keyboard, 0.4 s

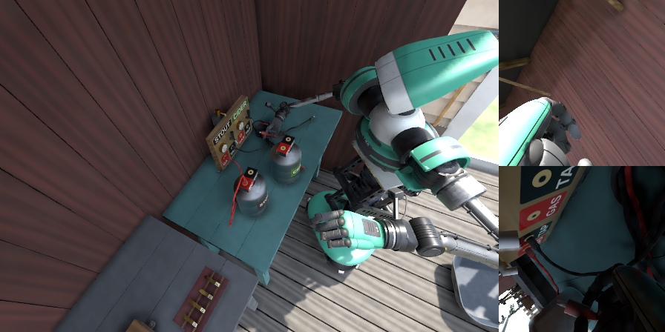R -25 1015 935, -36 -34 -87, -41 89 -18, 1, tips 18 37 105, 18 61 106, 7 45 63, -10 43 56, -22 42 51. L 90 558 204, -82 57 7, 56 82 -6, 14, tips 17 -27 106, 17 -68 107, 7 -44 74, -10 -40 66, -22 -39 59. Base. Camera 1898, -9 81 58, 99 11 0

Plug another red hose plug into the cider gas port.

R> a55 f31 s3 k8 e15 l17 x1 L> x1
